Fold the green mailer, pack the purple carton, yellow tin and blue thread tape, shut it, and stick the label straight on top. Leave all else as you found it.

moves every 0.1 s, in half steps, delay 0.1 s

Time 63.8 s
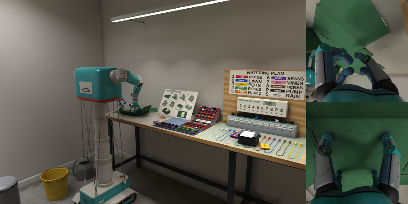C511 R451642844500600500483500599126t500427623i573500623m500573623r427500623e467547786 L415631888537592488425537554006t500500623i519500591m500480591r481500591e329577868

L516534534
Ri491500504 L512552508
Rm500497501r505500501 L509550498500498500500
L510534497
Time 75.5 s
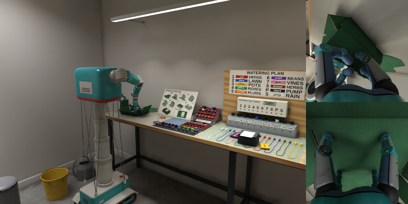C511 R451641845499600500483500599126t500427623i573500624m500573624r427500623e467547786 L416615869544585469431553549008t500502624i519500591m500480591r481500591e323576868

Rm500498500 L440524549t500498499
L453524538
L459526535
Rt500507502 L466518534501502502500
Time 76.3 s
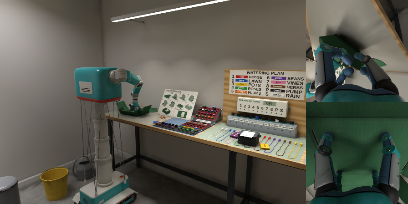C511 R451642845500600500483500599126t500427623i573500623m500573623r427500623e466547786 L401616887539587471437548561006t500500623i519500591m500480591r481500591e315570871

L590470515541544520500
Ri491500504 L596488504540544519500
L598506495538542517500
L597516490537538516500
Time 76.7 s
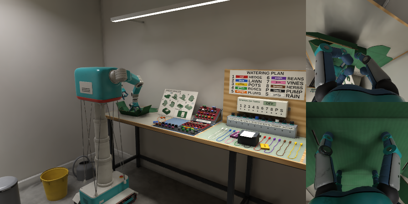C511 R451642845500600500483500599126t500427623i573500623m500573623r427500623e466547786 L419609890519598490458518589006t500500623i519500591m500480591r481500591e339560877

L585520488532530512500
Rm500497501 L569518488525524510500
Rm500497502 L537512494514514507500
L513504500
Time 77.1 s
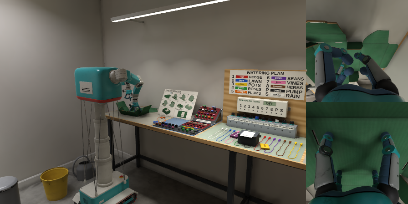C511 R451641845500600500483500599126t500427623i573500623m500573623r427500623e466547786 L436613888509599510481492598006t500500623i519500591m500480591r481500591e361557872

Rt500507502i491500503
hold
hold
hold
L501502504
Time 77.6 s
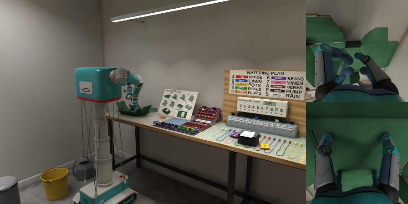C511 R451641845500600500483500599126t500427623i573500623m500573623r427500623e466547786 L438613888508599512483490598006t500500623i519500591m500480591r481500591e363556872

Ri490500504 L502504506
L504504505
hold
hold
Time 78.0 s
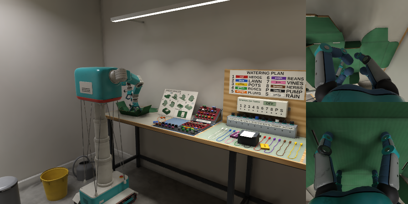C511 R451641845499600500483500599126t500427623i573500623m500573623r427500623e467547786 L438613888508599512483490598006t500500623i519500591m500480591r481500591e363556871

hold
Rt500507503 Lt500504502i501500504m500499504r499500503
Ri490500503 Lt500521506i508500518m500492518r492500517
Lt500542507i528500531m500472531r472500531
Rm500498501 Lt500556501i542500527m500458527r458500527
Lt500548495i544500513m500457513r456500513
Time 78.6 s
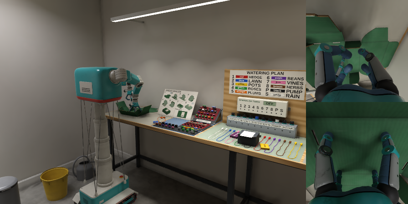C511 R451641845499600500483500599126t500427623i573500623m500573623r427500623e466547786 L438613888508599512483490598036t500521630i528500610m500471610r472500610e363556871

Lt500530493m500472502
Lt500516495m500486499r486500499
Rm500497500 Lt500507497m500495499
hold
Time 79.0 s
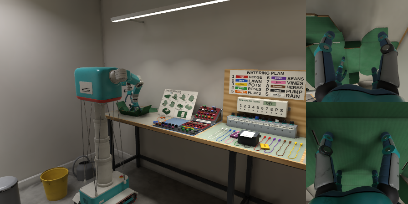C511 R451641845500600500483500599126t500427623i573500623m500573623r427500623e466547786 L438613888508599512483490598126t500570625i571500623m500428623r429500623e363556871

L503502503t500492499i492500500m500509500r509500500
L504506505t500488500i488500500m500512500r512500500
L504508505t500488500i489500500m500511500r510500500
Rm500497502 L504508505t500492499i490500499m500510499r510500499
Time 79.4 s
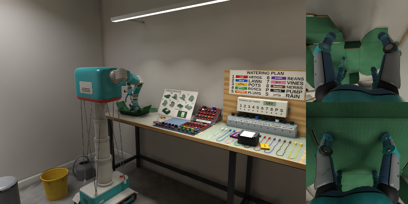C511 R451642845500600500483500599126t500427623i573500623m500573622r427500623e466547786 L438614888508599512483490598116t500565624i564500624m500435624r435500624e363556871

L503508503t500494500i489500500m500511500r510500500
L504508502t500495500i489500500m500511500r510500500
L504508505t500495500i488500500m500512500r511500500
L504506505t500494500i489500500m500511500r511500500
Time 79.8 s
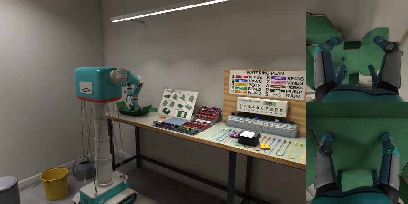C511 R451641845500600500483500599126t500427623i573500623m500573623r427500623e466547786 L439616888508599512483490598093t500555623i551500623m500448623r447500624e364557871

Rt500506502 L503506503t500493500i488500500m500511500r511500500
L503506503t500492500i488500500m500512500r511500500
L503506503t500491500i488500500m500512500r512500500
L504506502t500491500i487500500m500513500r513500500
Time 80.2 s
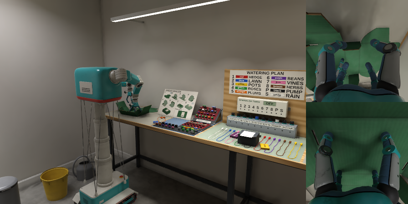C511 R451641845500600500483500599126t500427623i573500623m500573623r427500623e466547786 L439617889508599512483490598072t500547623i538500623m500461623r460500624e364557870

L505506503t500488500i487500500m500513500r513500500
Ri489500504r506500502 L504506505t500488500i494500500m500506500
Rm500497502 L503504503t500488500i495500500m500506500r506500500
L503506503i497500499m500503499r503500499
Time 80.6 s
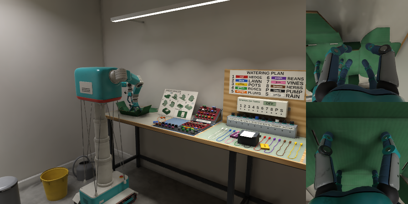C511 R451641845500600500483500599126t500427623i573500623m500573623r427500623e466547786 L440618889508599512483490598045t500533623i524500624m500475624r474500624e365558870

L503506503t500493497i487500495m500514495r514500495
Lt500497500i499500500m500501500r502500500
L501504504t500494498i493500497m500507497r507500497
Rm500497501 L503506503t500487495i484500492m500516492r516500492
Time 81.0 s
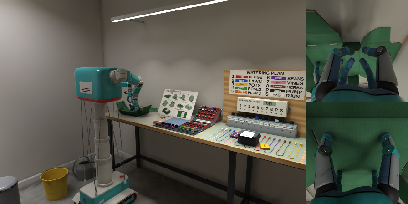C511 R451641845499600500483500599126t500427623i573500623m500573624r427500623e466547786 L440619889508599512483490598027t500524622i517500621m500483621r483500621e365558869

Lt500500501i502500501m500498501r499500501
L503504503t500503503i509500504m500491504r491500504
Lr488500505
Rm500497501 L503502503
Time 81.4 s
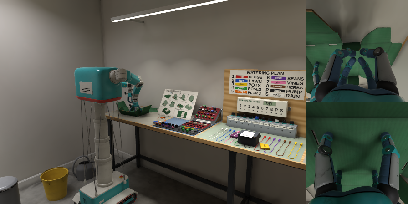C511 R451641845499600500483500599126t500427623i573500623m500573623r427500623e466547786 L440620889508599512483490598022t500520622i515500621m500485621r485500621e366558869

hold
hold
L504522502t500495500i496500500m500504500r504500500
L508544501t500494500i495500500m500505500r505500500
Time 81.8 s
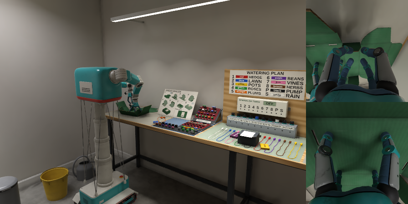C511 R451641845499600500483500599126t500427623i573500623m500573623r427500623e466547786 L440620889508599512483490598029t500521624i521500623m500479623r479500623e366558869

L506548500t500494500i495500500m500505500r505500500
L504538502t500494500i495500500m500505500r505500500
L503526503t500494500i495500500m500505500r505500500
L501514504t500494500i494500500m500506500r505500500
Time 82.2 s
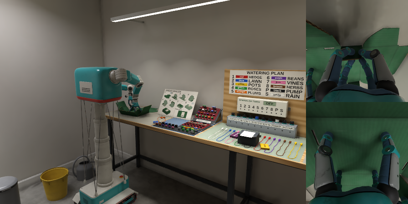C511 R451642845499600500483500599126t500427623i573500623m500573623r427500623e466547786 L441630889508599512483490598015t500513624i515500623m500485623r484500623e368562866

Rt500507502 L501506502t500494500i494500500m500506500r506500500
L501502502t500494500i494500500m500506500r506500500
Rm500496501 Lt500499499i494500499m500502499r506500499
Li495500499m500501499r501500499
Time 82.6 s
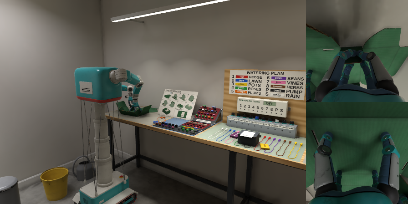C511 R451642845499600500483500599126t500427623i573500623m500573623r427500623e466547786 L441631889508599512483490598005t500508625i510500624m500489624r489500624e369562865

Rr506500503 Lt500492496i493500496m500509496r508500496
L501500502t500488494i487500492m500515492r514500492
L498492494502498499500t500485493i483500489m500519489r519500489
Rt500507503 L491484487503500497500
L487482482503500497500
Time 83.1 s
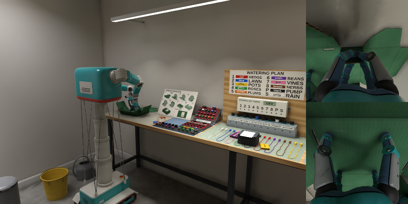C511 R451641845500600500483500599126t500427623i573500623m500572623r427500623e466547786 L440630888508599512483489598002t500507624i508500623m500491623r491500623e367563866

Rm500497502 L485482476503500497500t500487492r517500490
L483486468503500497500
Rr506500502 L479492463503500497500
L477502461500500500500
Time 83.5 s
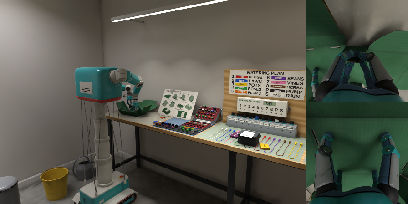C511 R451641845500600500483500599126t500427623i573500623m500573623r427500624e467547786 L437627884511598516482486597002t500507624i508500623m500491623r491500623e360564869

L476510460494500502500
L476518460490502506500
L476526463491502508500e487524490
L478532469491500508500r515500491
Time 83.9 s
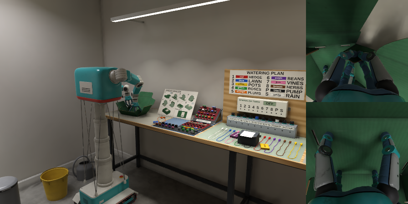C511 R451641845500600500483500599126t500427623i573500623m500573623r427500623e466547786 L433627876511598516482486597002t500507624i507500623m500492623r492500623e355566870

L482532473490500506500
Rr506500502 L485532479
L488532484494500505500
Ri488500504 L493526492r514500493
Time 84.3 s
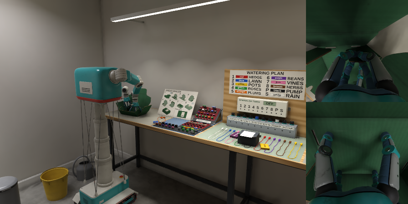C511 R451641845500600500483500599126t500427623i573500623m500573623r427500623e466547786 L429631870509599512482490598002t500507623i507500623m500491623r493500622e353569869

R499526496 L499522498
R499504496
R498482494
R500480497t500504501i491500503r505500501e510472505
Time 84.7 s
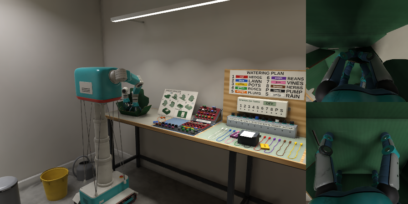C511 R451641844500600500483500598126t500429624i570500624m500573623r428500624e467547786 L428633869508599511482491598002t500507623i507500623m500491624r493500622e353571868

Rt500498499i501500500m500500499r498500499
Rt500495498i508500497m500502499r495500498 L498512501498502501500
Ri509500497
R502494499501500502500t500502499i503500497m500498499r502500499
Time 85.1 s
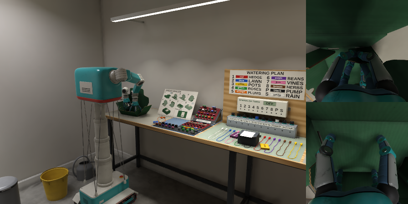C511 R451639844500600500482500598126t500431624i565500626m500570624r430500624e468543787 L428633869508599511482491598002t500507623i507500623m500491623r493500622e353571868

R498468489512502516500t500511500i492500499m500489500r511500500
R496440477522502531500t500512500i490500499m500489500r512500500 Li484501490r513501493
R501426465528500542500t500510499i490500499m500490499r511500499
R504424459532500549500t500506499i491500499m500491499r504500499
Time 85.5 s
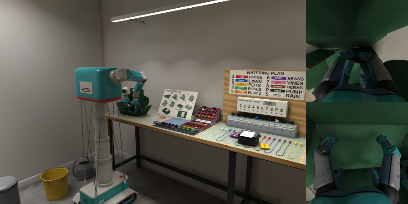C511 R450632842489599508484490598110t500439624i562500624m500562624r439500624e479536782 L428633869508599511483491598002t500507623i507500623m500491623r493500622e353571868

R511430454536500554500t500504500i496500500m500496500r504500500
R518436450537500555500t500500501i498500500m500498500r503500500e598538360
R525448449540500555500t500504501i485500500m500485500r518500500e574574349
R528462452540500555500t500500499i498500500m500498500r502500500 Li484501490m501518489r512501493
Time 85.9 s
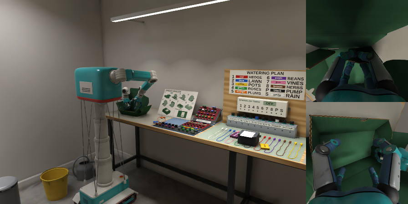C511 R452616832453582533494460591097t500445624i555500623m500555623r445500623e503536757 L428633869508599511483491598002t500507623i507500623m500491623r493500622e353570868

R530478458539500554500t500505499i493500500m500493500r506500500
R528490465537500552500t500500499i506500500m500505500r494500500
R519510476527500537500r495500500
R506532489514500517500t500499500
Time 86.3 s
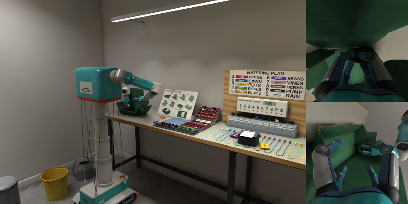C511 R458609824427544552516437576087t500448623i548500623m500548623r452500623e506560728 L428633869508599511483491598002t500507623i507500623m500491624r492500622e353571868

R500536500
R498528501502500499500 Li484501489m501518488r512501494
R501518502
R500514503502500499500e495504507
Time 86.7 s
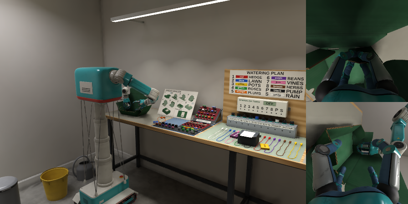C511 R459615822425536555520433571092t500447623i553500623m500552623r447500623e502570725 L428633869508599511483491598002t500507623i507500623m500491623r492500622e353571868

R501512502
Rt500497500
Li484501490m501518488r512501494
Rt500495500 Li484501490m501518488r512501494
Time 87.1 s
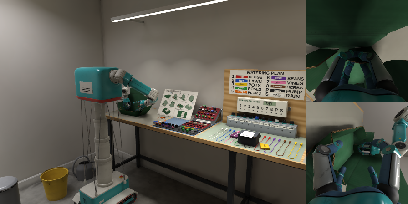C511 R459617822425536555520432571089t500450623i553500623m500552623r447500623e502570725 L428633869508599511483491598002t500507623i507500623m500491623r492500622e353570868

Li484501490m501519488r511501494
Rt500494500 Li484501490m501519488r511501494
R501510504 Li484501490m501519488r511501495
R504516507 Li484501490m501519488r511501495
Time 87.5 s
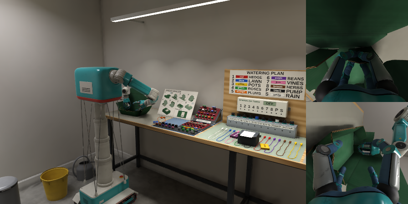C511 R459617822425536555520433571090t500449623i553500623m500552623r447500623e502570725 L428633869508599511483491598002t500507623i507500623m500491623r492500622e353570868

R509516519t500494500 Li484501490m501519488r511501495
R512512532 Li484501490m501519488r511501495
R510512539t500492499 Li484501490m501519488r511501494
R508516540t500491499 Li484501490m501519488r511501495
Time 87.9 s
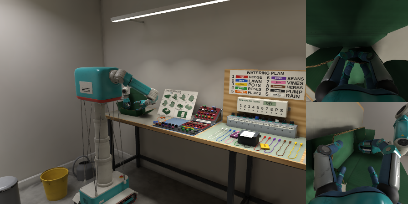C511 R461617827425536555520433572089t500450624i553500623m500552623r447500623e501570729 L428633869508599511483491598002t500507623i507500623m500491623r492500622e353570868

R512518535t500490499 Li484501490m501519488r511501495
R515520529503500497500 Li484501490m501519488r511501495
R515522521t500491499 Li484501490m501519488r511501494
R510524512r495500500 Li484501490m502519488r511501494
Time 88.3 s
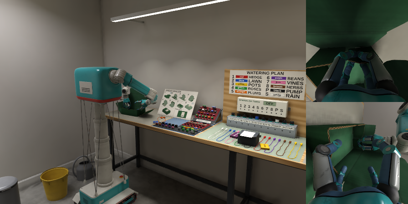C511 R462618834424536554520434572092t500447623i553500623m500552623r451500624e498571737 L428633869508599511483490598002t500507623i507500623m500491623r492500623e353570868

Rr493500499 Li484501490m502519488r511502495
Rr491500499 Li484501490m502519488r511502495
Rt500492498r490500498 Li484501490m502519488r511502495
Rr489500498 Li484502490m502519487r511502494
Rr488500498 Lt500489494i487501492m501516490r509501495
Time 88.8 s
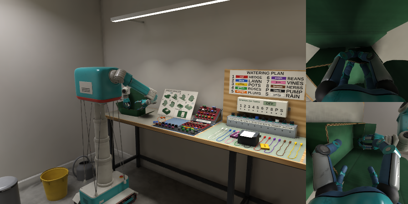C511 R462618835424536554520434572092t500447623i553500623m500552623r452500624e497571739 L428633869508599511483490598002t500507623i507500623m500491623r492500623e353570868

Rr487500498 L501510502t500496498i495501498m501506497r504501499
R509522498r486500498 L501508502t500501500i501500500m500499500r499500500
Rr485500498 L500504500t500502500i502500500m500498500r498500500
Rr485500497 L500498500t500503500i503500500m500497500r497500500
Rr485500497 L499484498t500504500i504500500m500496500r496500500
Rr484500497 L499468496t500512499i512500499m500489499r488500500
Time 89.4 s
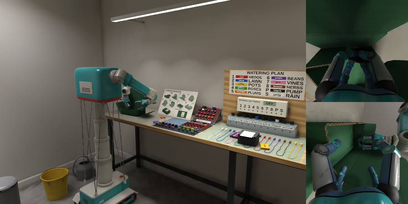C511 R462618835424536555520433572093t500446623i553500623m500552623r450500624e497571739 L428633869507599510483491598008t500510624i510500623m500489624r490500623e353570868

Rt500494500r484500497 L498452491t500519499i519500500m500482499r481500500
L494446487t500523499i524500500m500477499r476500500
Rr484500497 L491446487t500524499i527500500m500474500r473500500
L485448492t500518500i520500500m500480500
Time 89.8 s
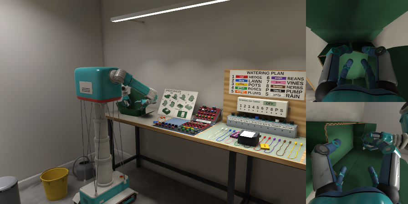C511 R463618835425537555520433571094t500445623i553500623m500552623r448500623e497571738 L426624866507599510483491598042t500529623i526500623m500473623r473500623e351567870

L466444522490500495500
L443440557481502490500
Rr485500496 L424454571478502487500m500498500r498500500
Rt500495500 L411478569477502486500
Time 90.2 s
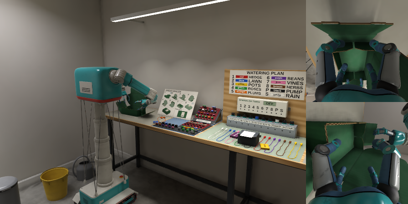C511 R463618835425537555520433571094t500445623i553500623m500552623r447500624e498571738 L418611870511599503483499599079t500546623i545500623m500454623r454500623e341562876

L409510563476502481500
L415540555476502481500
Rt500496499 L436558539478502484500
L461562525484502487500
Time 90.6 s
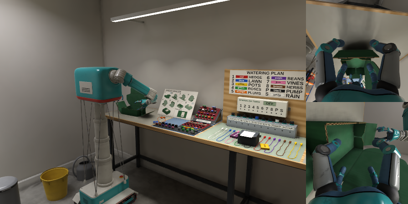C511 R463618835425537555519433571094t500445624i553500623m500552623r447500623e498571738 L398612883524596486486518597080t500547623i546500623m500454623r453500623e315561876

L483542514491500492500
L498516507
hold
Rt500496499
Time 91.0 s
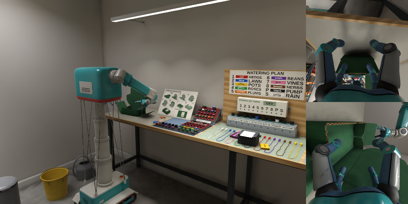C511 R463618835425537555519432571093t500446623i553500623m500552623r447500623e498571738 L393621886531592478488527596080t500547623i546500623m500454623r453500623e310565873

hold
hold
L504498502
L506498500
hold
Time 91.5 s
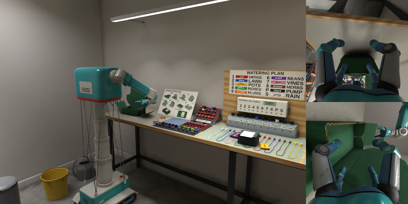C511 R463618835425537555519432571092t500447623i553500623m500552623r447500623e498571738 L393621886531593478488527596080t500547623i546500623m500454623r453500623e310565873

hold
hold
Rt500495500 L515506495
L526510488
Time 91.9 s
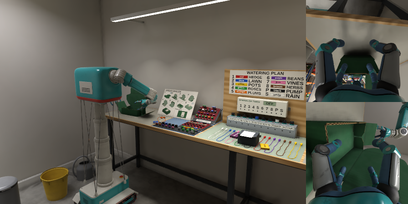C511 R463618835425537555519432571092t500447623i553500623m500552623r447500623e498571738 L393621886531593478488527596080t500547623i546500623m500454623r453500623e310565873

Rr484500497 L528502486
L525488486
L542472472503500503500
L563460459505502506500
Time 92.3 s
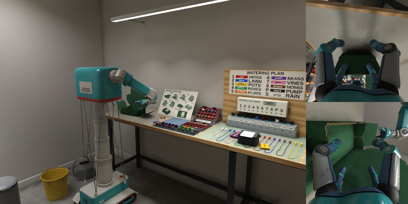C511 R463618835425537555519432571093t500446623i553500623m500552623r446500624e498571738 L399620882530593479487526596080t500547623i546500623m500454623r453500623e314566873

L570466456505502509500
L567480455505500509500
Rr486500496 L567496455504498507500
L570510453504500507500
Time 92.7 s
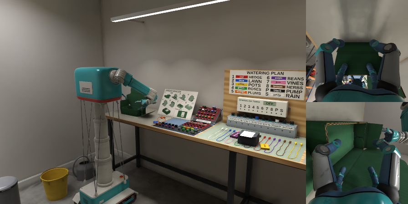C511 R463618835425537555519432571093t500446623i553500623m500552623r446500624e498571738 L413614872525595482487521597080t500547623i546500623m500454623r453500623e327565875

L566524457505500509500
L558534463505500506500
L542538475504500505500
L525538486504500505500
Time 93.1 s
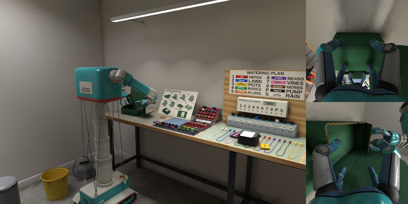C511 R463618835425537555519432571093t500446623i553500623m500552623r447500623e498571738 L426620863520597486486517597078t500547623i546500623m500455623r454500623e342568872

L515536493504500505500m500498501
L512532495504500507500
L509520498m500497501
Rt500496499 L506508500
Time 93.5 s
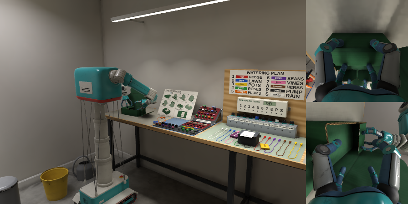C511 R463618835425537555519432571093t500446623i553500623m500552623r447500623e497571738 L428627861515598489485514598081t500548623i548500623m500453623r454500623e348570869

Lm500499500
Lt500498500
Rr486500497 L504504499503500503500t500499500i499500500m500502499r504500500
L504508499512500516500m500504499r505500500
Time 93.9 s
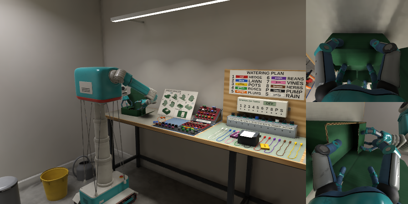C511 R463618835425537555519432571092t500447623i553500623m500552623r447500623e497571738 L428627861515598489485513598082t500548623i548500623m500452624r453500623e349570869

L504510499520500530500m500505500
L505514503515500524500m500505500r505500500
L504518507505500509500m500505500r505500500
L502520511m500505500r505500500
